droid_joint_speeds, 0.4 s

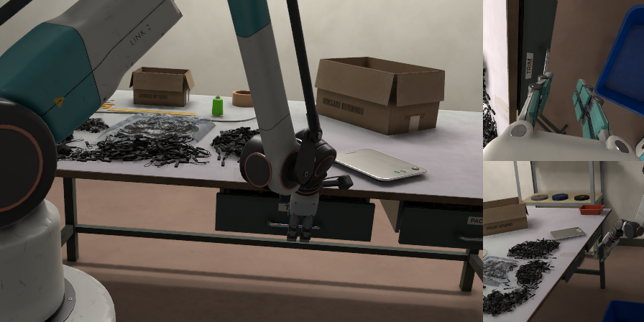R joints 39 55 157 25 62 -135, 644 -373 94, 59 0 -81, -81 0 -59, 50. Torso joints 22. Camera -476 -296 584, 95 5 -30, 6 -100 5

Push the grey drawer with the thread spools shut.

done
